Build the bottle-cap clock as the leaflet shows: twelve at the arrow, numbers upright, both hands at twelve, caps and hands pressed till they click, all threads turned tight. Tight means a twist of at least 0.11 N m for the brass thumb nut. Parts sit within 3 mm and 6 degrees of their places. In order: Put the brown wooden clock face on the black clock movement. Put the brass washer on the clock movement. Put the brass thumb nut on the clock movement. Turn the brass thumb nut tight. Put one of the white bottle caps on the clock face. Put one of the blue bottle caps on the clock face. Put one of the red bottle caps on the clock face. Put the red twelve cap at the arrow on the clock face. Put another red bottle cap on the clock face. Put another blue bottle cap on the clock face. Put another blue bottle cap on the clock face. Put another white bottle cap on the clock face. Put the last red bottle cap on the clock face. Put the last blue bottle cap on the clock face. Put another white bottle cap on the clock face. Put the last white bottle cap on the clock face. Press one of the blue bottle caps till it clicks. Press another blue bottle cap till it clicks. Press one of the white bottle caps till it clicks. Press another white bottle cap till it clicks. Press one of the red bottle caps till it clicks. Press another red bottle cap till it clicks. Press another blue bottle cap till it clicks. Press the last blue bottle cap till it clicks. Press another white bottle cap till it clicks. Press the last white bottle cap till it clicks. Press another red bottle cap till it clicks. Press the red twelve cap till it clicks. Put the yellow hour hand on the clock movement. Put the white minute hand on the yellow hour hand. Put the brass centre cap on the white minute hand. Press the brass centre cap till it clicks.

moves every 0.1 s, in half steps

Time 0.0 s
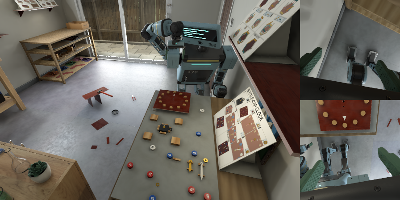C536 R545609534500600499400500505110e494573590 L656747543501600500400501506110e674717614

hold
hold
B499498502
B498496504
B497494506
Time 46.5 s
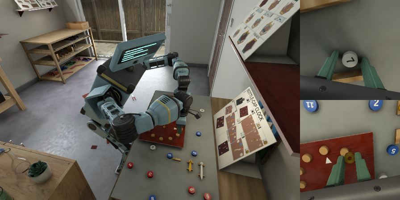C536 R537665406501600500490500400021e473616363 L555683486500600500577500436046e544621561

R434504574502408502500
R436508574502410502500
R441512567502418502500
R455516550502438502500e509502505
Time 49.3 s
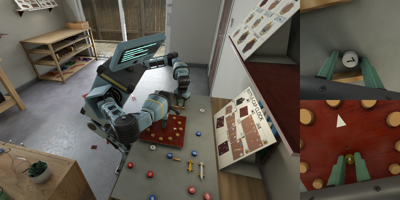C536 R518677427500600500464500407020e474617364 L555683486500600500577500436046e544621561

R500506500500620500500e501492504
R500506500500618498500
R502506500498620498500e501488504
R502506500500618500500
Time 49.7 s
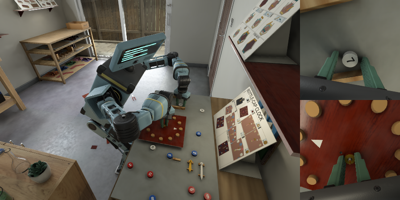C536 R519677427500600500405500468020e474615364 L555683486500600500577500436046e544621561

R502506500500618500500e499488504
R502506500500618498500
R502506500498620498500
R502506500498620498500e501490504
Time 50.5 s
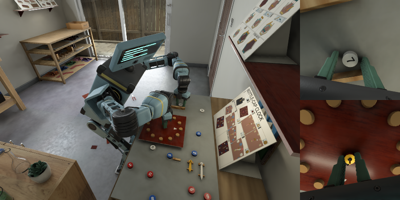C536 R519677427500600500486500599020e473610366 L555683486500600500577500436046e544621561

R502504498500618500500e499486506
R502504498500618498500
R502504498498618498500
R502504498498620498500e499482508
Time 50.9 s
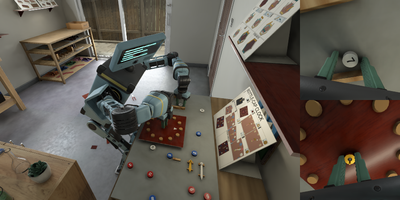C536 R519677426500600500566500575020e473607366 L555683486500600500577500436046e544621561

R502504498498620498500
R502504498498618498500
R500504498498618498500e499484508
R500504498498610498500
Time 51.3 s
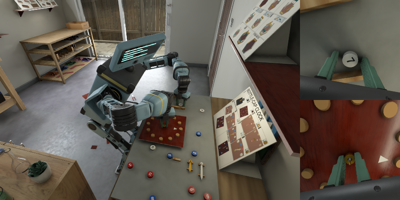C536 R519677426500600500600500497020e472604368 L555683486500600500577500436046e544621561

R500504498500570500500
R502504498500526500500
hold
hold
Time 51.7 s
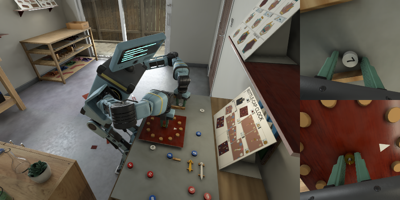C536 R519677426500600500594500467020e472602368 L555683486500600500577500436046e544621561

R502502500500486500510
R502500500500464500509e504528488
R500498500500430500500e506548483
R500498500500400502500
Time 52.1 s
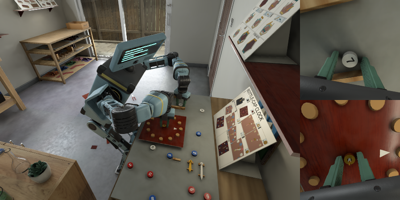C536 R519677426500600500600500495029e473608366 L555683486500600500577500436046e544621561

R500500500500386502500
R500500500502384500500
R500500500502382500500e499510496
R500500500502382502500
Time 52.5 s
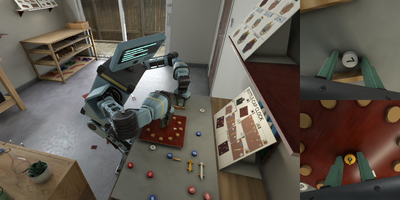C536 R519677426500600500569500572029e473612365 L555683486500600500577500436046e544621561

R500500502500382502500
R500500500500382500500e502512498
R500500500502382500500
R500500500502382502500
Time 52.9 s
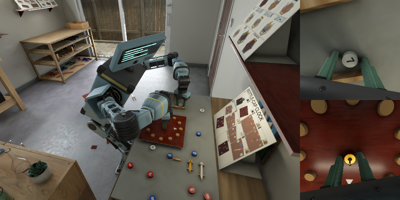C536 R519677427500600500488500599029e474615364 L555683486500600500577500436046e544621561

R500502500502382502500e502510498
R500500500502384502500
R500500500500382500500e500506498
R500500500500382500500
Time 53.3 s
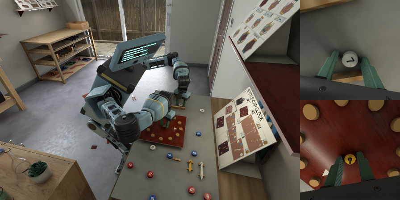C536 R519677427500600500416500554029e474617364 L555683486500600500577500436046e544621561

R500500500502382502500
R500500500502382502500e500510498
R500500500502382500500
R500500500500382500500e504506503
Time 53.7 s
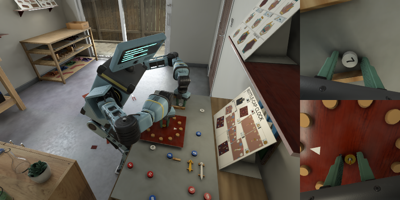C536 R519677427500600500405500469029e474619363 L555683486500600500577500436046e544621561

R500500500500382502500
R500500500502382502500
R500502500502382502500e500510498
R500500500500382502500
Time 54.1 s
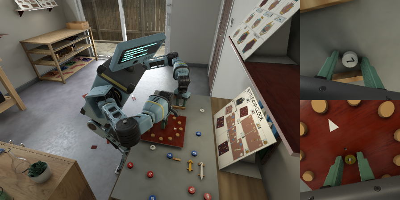C536 R519677426500600500463500407029e475622363 L555683486500600500577500436046e544621561

R500500502500384502500e504506501
R500500500502382500500
R500500500502382500500e500506500
R500500500500390502500
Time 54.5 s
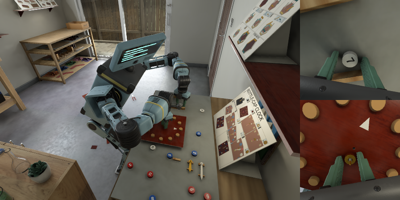C536 R519677426500600500548500412029e475623363 L555683486500600500577500436046e544621561

R500500500500430502500
hold
hold
hold
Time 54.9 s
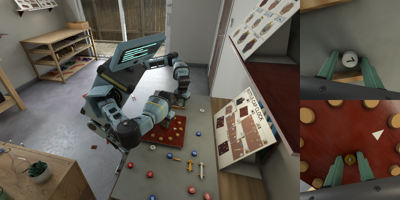C536 R519677426500600500572500431029e475624363 L555683486500600500577500436046e544621561

R500500500500516498486
R500500500500536498500
R500500500500570500500e501490504
R500500500500600500500
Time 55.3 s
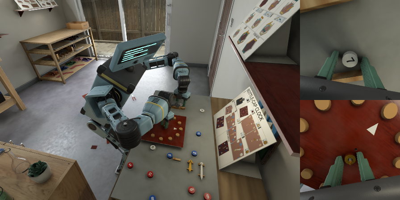C536 R519677426500600500550500413029e475623363 L555683486500600500577500436046e544621561

R502500500498614498500e501488504
R500500500498618500500
R500500500500618500500
R500500500500616498500e498490502
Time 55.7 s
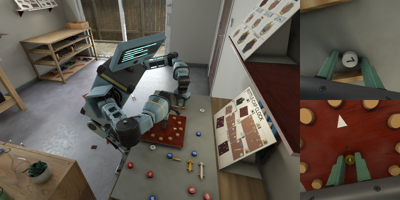C536 R519677426500600500466500406021e475622363 L555683486500600500577500436046e544621561

R500500500498616498492
R500500500498616498500e499486504
R500500500498618498500
R500500502498618498500
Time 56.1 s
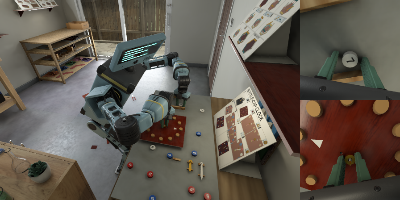C536 R519677426500600500406500466021e474619364 L555683486500600500577500436046e544621561

R500500502500618498500e498488502
R500500502500618498500
R502500500500618498500 L500500500
R502500500498618498500e498486502
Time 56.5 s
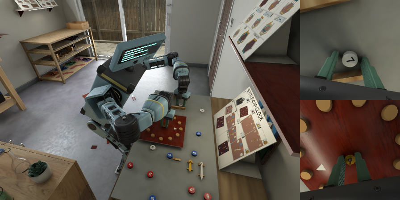C536 R519677426500600500414500551021e474618364 L555683486500600500577500436046e544621561

R502500500498618498500
R502500500498618498500
R502500500498616498500e498488502
R502500500498618498500
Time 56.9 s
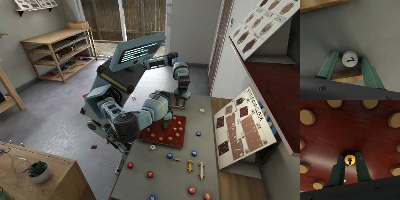C536 R519677427499600500484499599021e474615364 L555683486500600500577500436046e544621561

R502500500498618498500
R502500500498618498500e499488504
R502500500498616498500
R502500500498618498500e499482506
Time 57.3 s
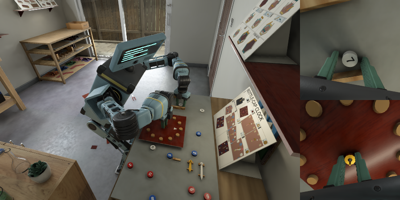C536 R519677427500600501565500576021e473613365 L555683486500600500577500436046e544621561

R502500498498618500500
R502500498498618500500
R500500498498618498500e499482508
R500500498498610498500
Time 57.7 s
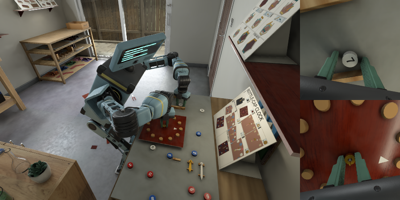C536 R519678427500600500600500497021e473609366 L555683486500600500577500436046e544621561

R500500498498568500500
R500500500500526500500
hold
hold
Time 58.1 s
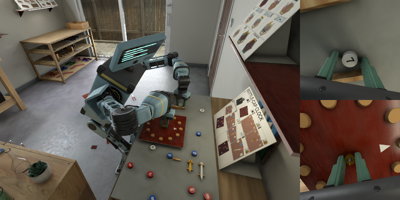C536 R519678427500600500594500467021e473608366 L555683486500600500577500436046e544621561

R500500500500484500510
R500498500500464500508
R500500500500430500500
R500500500500398502500e503512496
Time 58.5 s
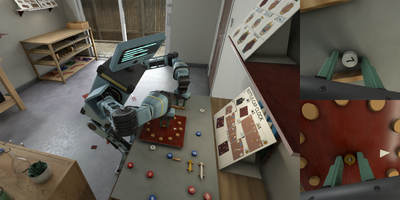C536 R519677427500600500600500495029e473610366 L555683486500600500577500436046e544621561

R500500500502384502500
R500500500502382502500e501510496
R500500500502382500500
R500500500500380500500
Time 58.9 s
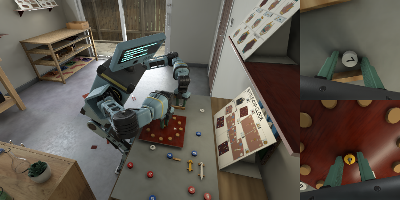C536 R519677427500600500568500574029e473612365 L555683486500600500577500436046e544621561

R500502500500382502500e504512499
R500500500500382502500
R500500500502382500500e498506498
R500500500502382500500
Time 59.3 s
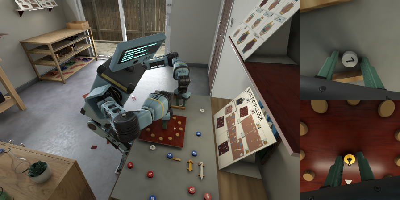C536 R519678427500600500486500599029e474615364 L555683486500600500577500436046e544621561

R500500500502382502500
R500500500502382502500e502512498
R500500500502382502500
R500500500500382500500e502506500
